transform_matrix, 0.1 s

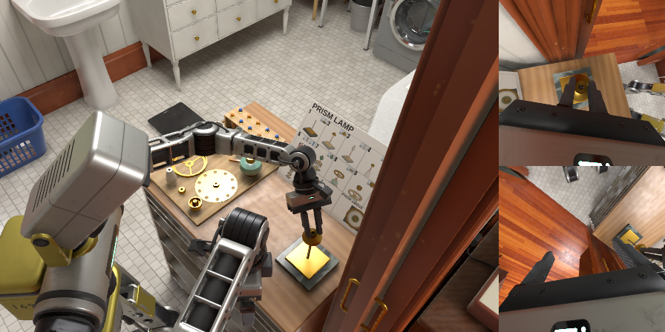R 389 -110 399, 0 0 -100, 0 100 0, 110. L 583 148 181, 15 -55 -82, -96 -27 0, 23. Base. Camera 378 -453 1151, 3 66 -75, 100 -5 0
right matrix: -1.000 0.001 0.000 0.389 0.001 1.000 0.000 -0.110 0.000 0.000 -1.000 0.399; gripper: 0.110
left matrix: 0.219 -0.964 0.150 0.583 -0.791 -0.265 -0.551 0.148 0.571 0.002 -0.821 0.181; gripper: 0.023
base: 0.000 0.000 0.000

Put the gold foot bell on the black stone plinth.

left matrix: 0.219 -0.964 0.150 0.583 -0.792 -0.265 -0.550 0.148 0.570 0.002 -0.821 0.176; gripper: 0.015
